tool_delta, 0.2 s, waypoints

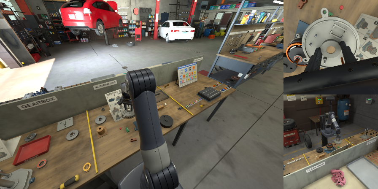R -109 599 545, 0 100 -1, -96 0 29, 46. Base. Camera 821, 0 63 78, 100 0 0

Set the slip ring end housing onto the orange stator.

R460470490500499500490 B500500500
